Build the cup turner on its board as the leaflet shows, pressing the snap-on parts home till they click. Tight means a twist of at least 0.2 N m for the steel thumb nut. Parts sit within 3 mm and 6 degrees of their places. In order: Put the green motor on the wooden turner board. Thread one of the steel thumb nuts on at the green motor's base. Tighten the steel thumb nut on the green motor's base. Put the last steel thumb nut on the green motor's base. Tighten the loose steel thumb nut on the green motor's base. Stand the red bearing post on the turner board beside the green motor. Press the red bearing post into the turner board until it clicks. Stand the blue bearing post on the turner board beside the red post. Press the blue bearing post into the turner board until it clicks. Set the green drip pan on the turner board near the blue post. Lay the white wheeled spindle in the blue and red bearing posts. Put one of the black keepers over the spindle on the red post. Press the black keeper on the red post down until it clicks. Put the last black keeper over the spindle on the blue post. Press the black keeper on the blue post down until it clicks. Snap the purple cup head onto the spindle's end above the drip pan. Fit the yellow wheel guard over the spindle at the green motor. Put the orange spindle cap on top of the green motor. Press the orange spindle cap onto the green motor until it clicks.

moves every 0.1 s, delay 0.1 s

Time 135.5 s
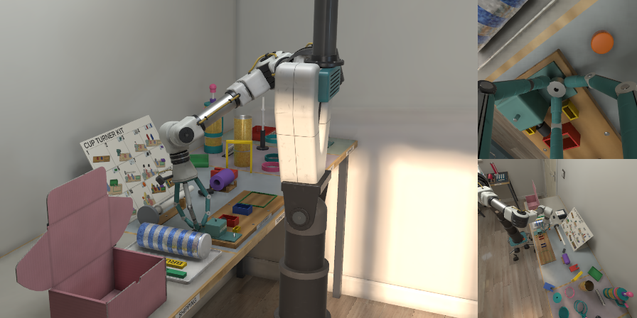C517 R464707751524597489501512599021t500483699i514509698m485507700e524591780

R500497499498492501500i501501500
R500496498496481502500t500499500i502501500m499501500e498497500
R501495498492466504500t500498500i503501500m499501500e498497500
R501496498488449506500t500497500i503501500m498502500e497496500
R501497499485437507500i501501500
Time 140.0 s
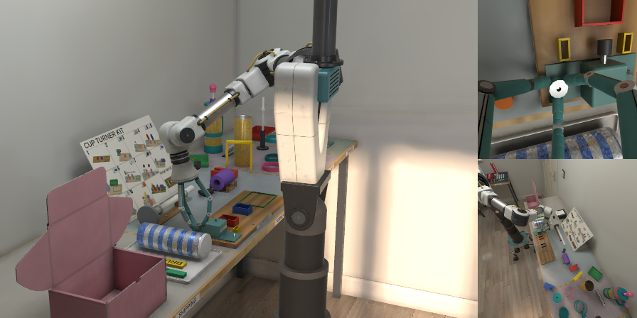C517 R464707751523597490542481411021t500484699i516507699m486509699e523589780

R501498498518574491500t500508497i485498495m510491496
R501498498518574491500t500507498i487499497m508493498
R501498499519575491500i487500496
R501499499519575491500m507493498e500500500
R501499499519575491500i489497497
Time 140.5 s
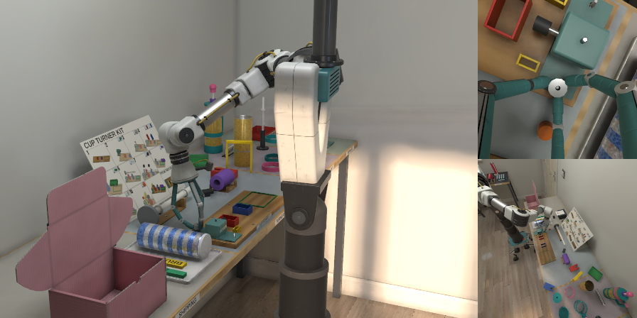C517 R464706751524597490443505418021t500483699i515509699m486509699e523589780

R500499499518574492500
R500499499518574492500t500509497i489496496m509492497
R501499499518575492500e501501500
R501499499518575491500t500508497i491497497m508493498
R501499499518575491500
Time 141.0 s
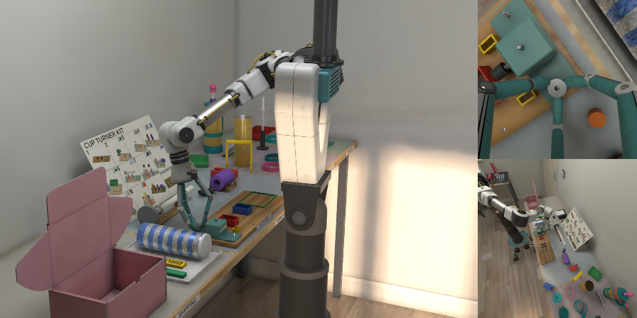C517 R464707751524597489404525511021t500483700i514509698m485509699e524590780

R501499499518575491500
R501499499518573491500e501501500
R501499499517568492500
R501499499515559493500t500510497i491496498m509491496
R501499499510541495500t500511496i490495497m511491495
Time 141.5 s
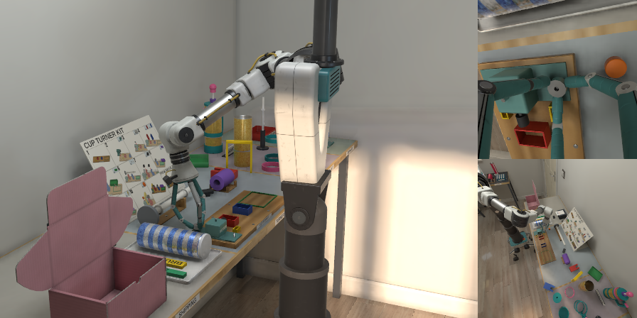C517 R464707751524596489464520591021t500483699i514509698m485509700e524590780

Rt500508497i493496498m509492496
Ri493496499
Rt500508498m509493496
R501499499501501500500
hold
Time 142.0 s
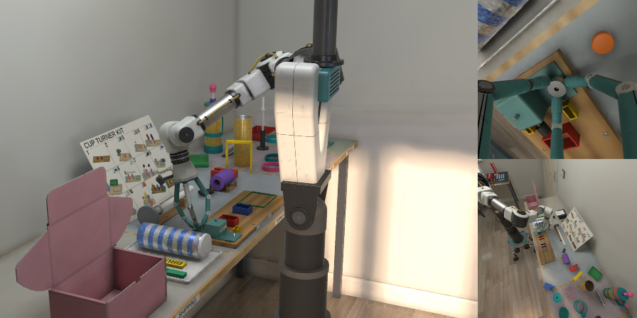C517 R464707751524597489500512599021t500483699i514509698m485508700e524591780

hold
hold
R501499499500499500500t500504499i496498499m504497498
R501498499499496500500t500501500i500500501m500501500
R501496499497486501500t500499500i501501500m499501500
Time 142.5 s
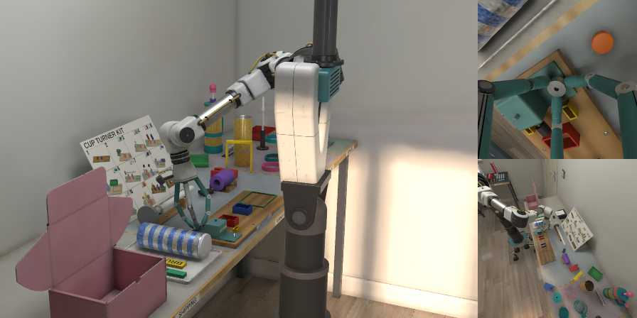C517 R464707751523597489499511599022t500482699i515509698m485508700e525591780

R500495499494474502500t500498500i501501500m499501500e497497500
R500495498490457504500t500498500i502501500m498501500e497496500
R500496498486443506500i502500500m498501500e497496500
R500497498483433508500e499498500
R501498499482429508500t500499500m498501500
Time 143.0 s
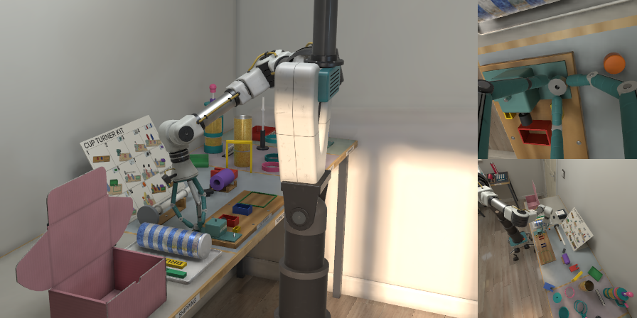C517 R464705751524596489451522585028t500480700i517510699m482510700e524590780

R501499499482427508500
R501499499482427508500t500499500
R500499498482426508500e499499500
R500499498482426508500i501501501
R500498498482426508500
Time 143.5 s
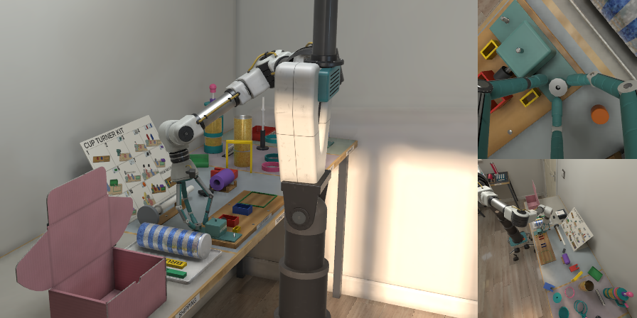C517 R464705751524596489403524496030t500479700i518510699m481511700e524590780

R501499499482426508500e499498500
R501498499482427508500
R501499499482427509500
R500498499482427509500e499499500
R500499499482426509500
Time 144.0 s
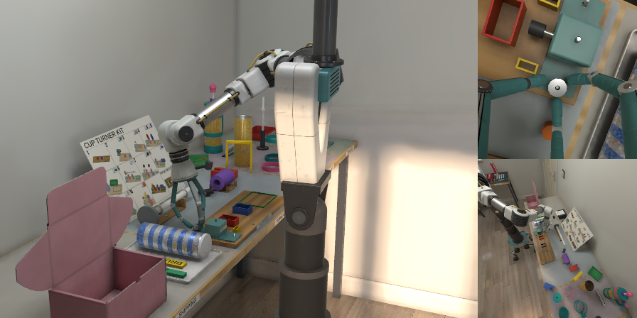C517 R464705751524596490454502411031t500478700i519511700m481511700e523589780

R500498499482426508500
R501499498482426508500e499498500
R501499498483426508500
R501500499483427509500
R501502499484433508500
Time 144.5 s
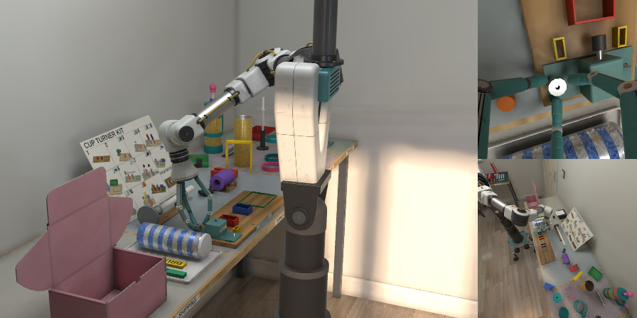C517 R464705751524597490553479418031t500478700i519511700m481511700e523588780

R501503499486442507500e499500500
R501502499490460504500
hold
R500499499498491501500
R501499499
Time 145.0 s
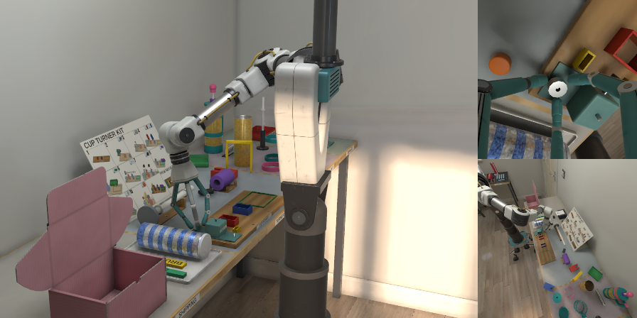C517 R464707751524597490592474469031t500478700i519511700m481511700e523588780

hold
hold
Rt500505500i495497500m505497500
hold
Rt500505500i495497500m505497500
Rt500500499i499499499m501500499
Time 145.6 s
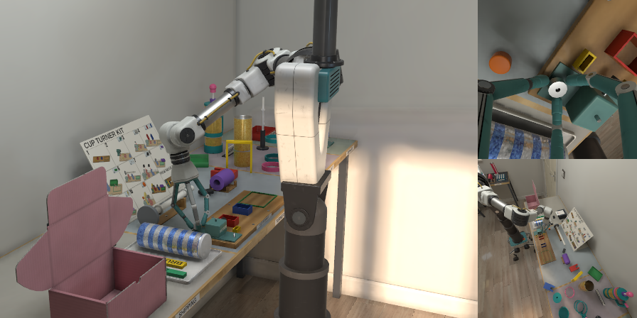C517 R464707751523597490592475471024t500481700i516509700m483509700e523588780

Rt500505498i494496497m507496497
Rt500509497i489493495m512493495
Rt500513496i485492494m516491494
Rt500510497i488494496m513493495
R500498499501506499500t500508498i490495497m511494496
R501498499504515498500m510493496
R501498499508531497500
R501499498512548495500
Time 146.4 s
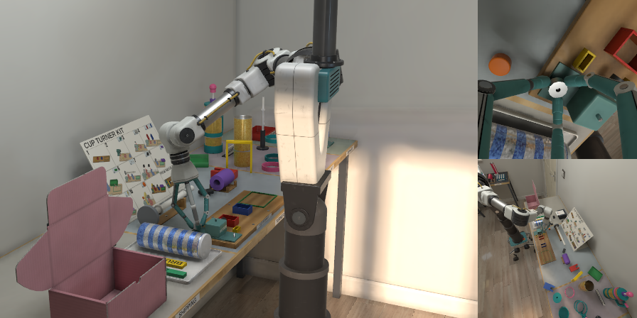C517 R464707751523597490590474465022t500483699i515508699m485509699e523588780

R501499499515562493500e501501500
R500499499517570492500
R500499499518573492500i488497497m509492497
R500499499519574492500e500500500
R501498499519575491500
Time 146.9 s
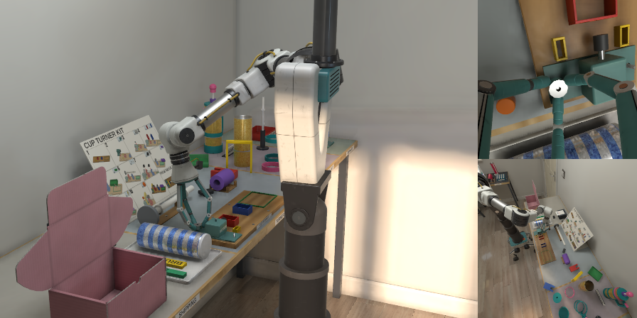C517 R464707751524597490533482407022t500483699i516508700m486509699e523589780

R501498499518575491500i486496495m507491498
R501499499518575491500
R501499499518574491500e501500500
R501499499519574491500m508494498
R501499499519574491500i488494495m510494497
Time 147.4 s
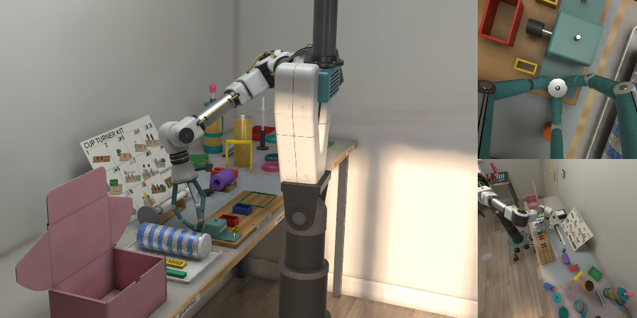C517 R464707751524597490435508424021t500483699i514509700m485507699e523590780

R501500499519575491500t500509497i487493495m511494497
R501500499518575492500e501501500
R501499499518575492500i488494496
R501499499518575492500i489495497m510495498
R501499499518575491500t500508497i490495497m509495498
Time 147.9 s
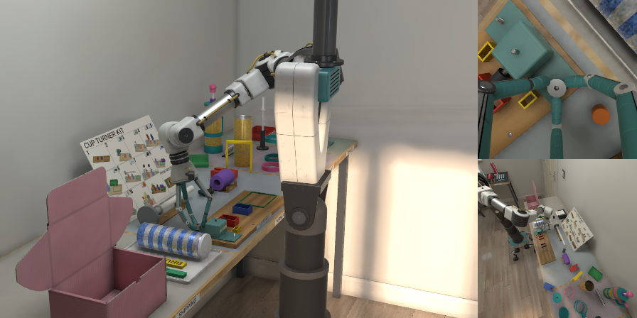C517 R464707751524597489406526521021t500482699i514508699m485507699e523590780

R501499499518574491500e501501500
R501499499517571492500t500509497i489494496m511494496
R501500499516565492500t500511497i487493496m512493496
R501499499513550494500t500512496i486493496m514492495
R501499499508531496500t500508498i491495498m509494497
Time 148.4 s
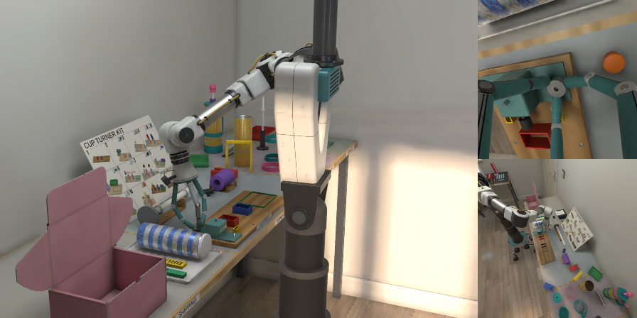C517 R464707751523597489472518594021t500483699i514508698m485508700e524591780

Rt500509498i490495498m511494496
Rt500508498i491495498m510495496
Rm511494496
Rt500510497i489494497m512493495
Rt500508497i491495497m510494496
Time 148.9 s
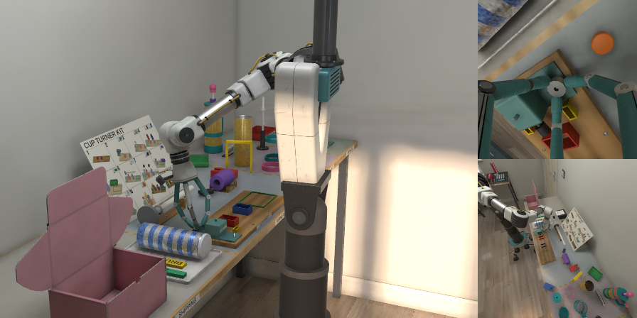C517 R464707751523597489499511599021t500483699i514508698m485508700e525591780

R501499499500499500500t500503499i497498499m503498499
R501498499499496500500t500499500i501500500m499500500
R501496499497488501500t500499500i501501500m499501500
R501495498495478502500t500498500i501501500m498501500e500495501
R501495498491462504500t500498500i502501500m498502500e499494501
R500496498487447506500t500497500i502501500m497502500
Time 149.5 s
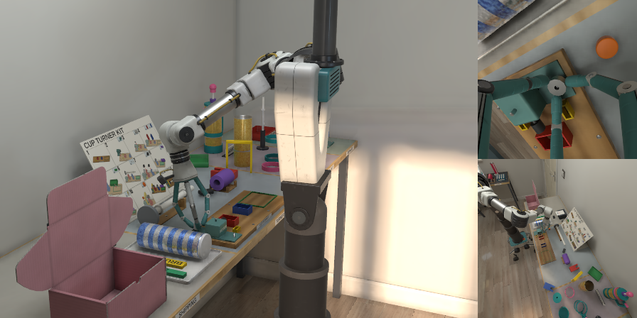C517 R464706751524597489484515598025t500480699i516510698m483509700e525591780

R499497498484437507500t500499500i502500500m498501500
R500498499483432507500i501500500m498501500
R501498499483430508500i500500501e499499500
R501498499483429508500i500500501m500501499
R501498498483429508500t500499500
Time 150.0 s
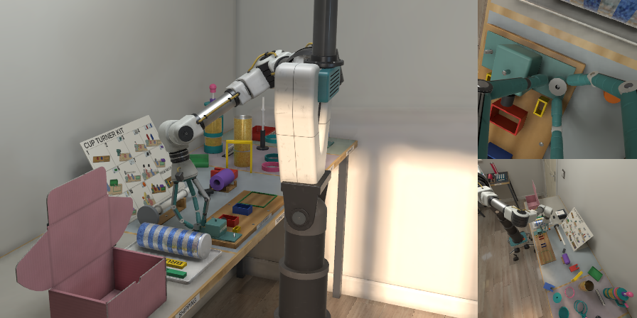C517 R464705751524596489414527544030t500479699i518511699m480511700e524590780

R501499498483429508500i501500500
R500499498483429508500e499498500
R500499499483429508500
R500499499483429508500
R500499499483430508500
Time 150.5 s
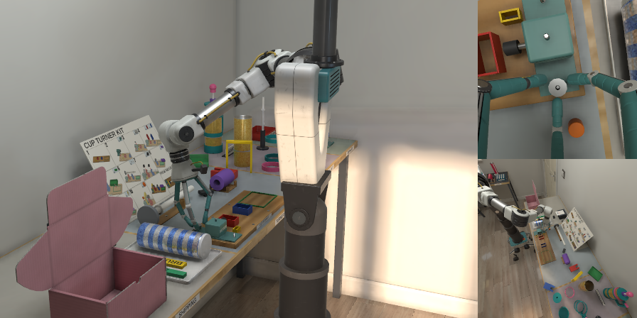C517 R464705751524597490417515446031t500478699i519511699m481511699e524589780

R501499499483430508500e499498500
R501498499483430508500
R501498499483429508500
R501498498483429508500
R501499499483429508500e499499500
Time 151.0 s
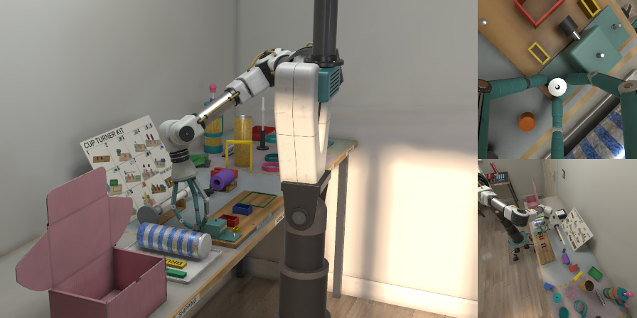C517 R464705751524597490499490401031t500478699i519511699m481511699e523589780

R501499499483429508500
R500500499483429508500
R501501498483430508500
R501502499485436507500e499499500
R501503499487444506500
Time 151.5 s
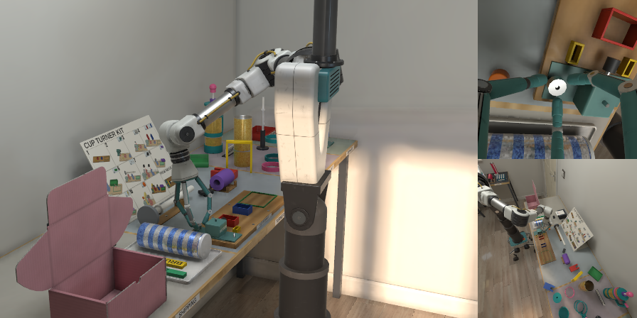C517 R464706751523597490582475449031t500478699i519511699m481511699e523589780

R500502499491462504500
hold
hold
hold
hold
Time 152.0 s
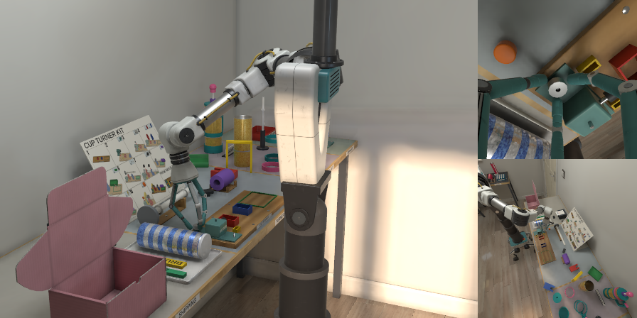C517 R464707751524597490596475490031t500478699i519511699m481511699e523589780

hold
R501499499t500505500i496498500m504498500
hold
Rt500505500i496498500m504498500
Rt500499500i496498500m501500500
Rt500501500i499500500
Rt500505498i495497498m506496498
Rt500509497i490495496m511494496
hold
R501499498501505500500
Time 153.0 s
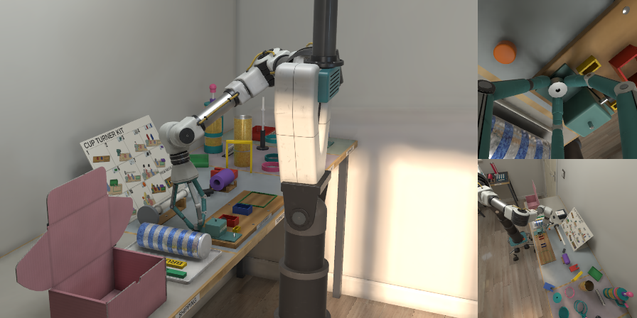C517 R464707751524597490596475490022t500483699i515508699m485509699e523589780

R501498498504514499500
R501498499508530497500m509494497
R501498499512547495500
R501499499515561493500e500500500
R501499499517569492500
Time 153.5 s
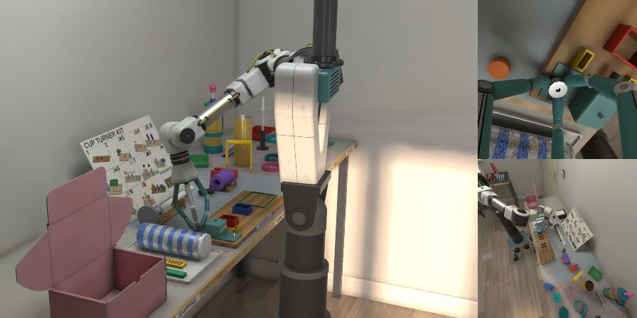C517 R464707751523597490586475455022t500483699i515508699m485510699e523589780

R500499498518572492500
R500498498518573492500
R500498499518574492500e498501499
R501498499518574492500i488497496m506493498
R501498499518574491500
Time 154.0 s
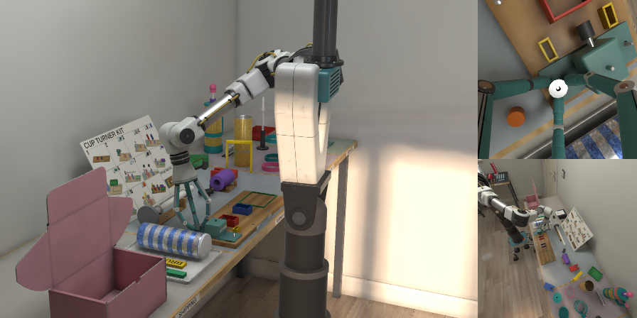C517 R464707751523597490503489401021t500483699i516507700m486510698e523590780

R501499499518574491500
R501499499518574491500e500501500
R501499499518573491500
R501499499518573491500
R501499499518573491500e500501500
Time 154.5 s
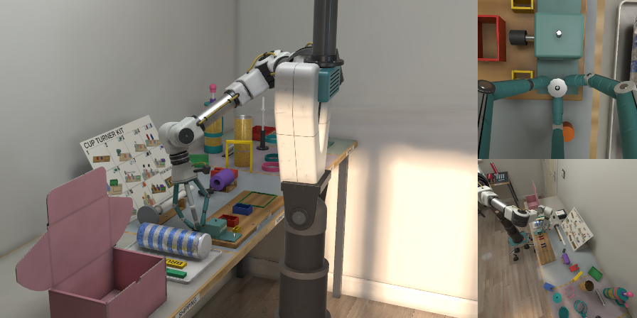C517 R464707751524596490417515447021t500483699i515508699m486509698e523590780

R501499499518574492500
R501499499518574492500t500508498i488496496m508495498
R501499499518574492500e501501500
R501499499518574491500i490497497m508496498
R501499499518574491500i489496497m509495498
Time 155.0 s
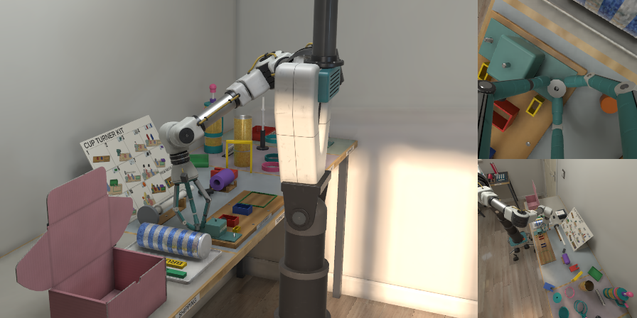C517 R464707751524597489416526547021t500483699i514508698m485509699e524591780

R501499499518574491500t500510497i488495497m511494497
R501499499517570492500t500511496i487494496m513492495e501501500
R501500499516564493500
R501500499512549494500t500509497i488495497m511493496
R501500499508530496500t500510497i487494497m513492495
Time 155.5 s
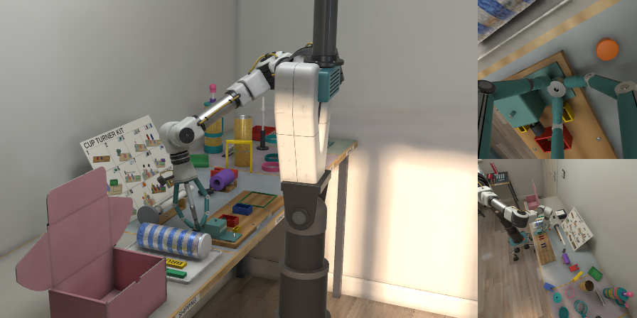C517 R464707751523597489496512599020t500483699i514508698m485509700e524591780

hold
Ri488494497
hold
hold
R501499499499499500500t500508498i491495498m511494496
R501497499499496500500t500503499i497498499m504498498
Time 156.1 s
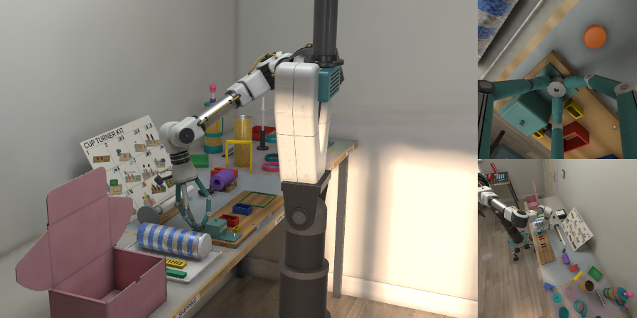C517 R464707751523597489515507599020t500483699i513508698m485509700e524591780

R501496499497487501500t500499500i501500500m499500500
R501495499494476502500t500499500i501501500m499501500
R501495499490459504500t500498500i501501500m498501500e498498500
R501496498486444506500i501501500e497497500
R501497498484434507500t500499500i501500500m498501500e498497500
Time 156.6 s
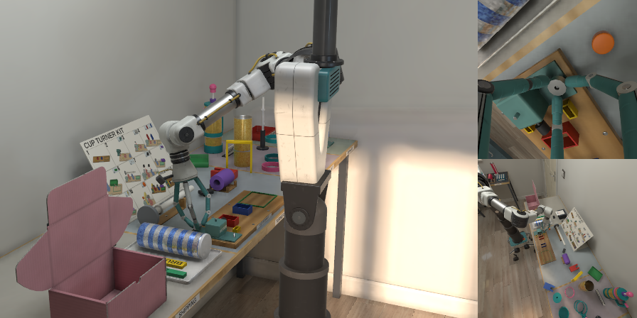C517 R464706751524597489492513599025t500481699i515510698m483509700e525591780

R500498498483430508500
R500498499482428508500
R500499499482428508500i500499500e499499500
R500499499482428508500
R500498499483428508500
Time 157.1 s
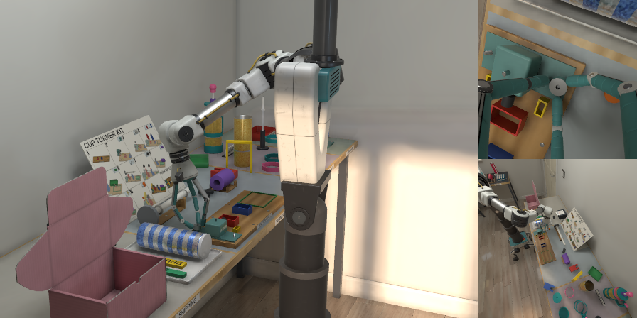C517 R464706751524596489415527545027t500480699i517510698m482510700e524590780

R501498498483427508500e499498500
R501499498482427508500t500499500i501500500m499501500
R501499499482427508500
R501499499482428508500i502501501
R501499499482428508500t500499501e499499500
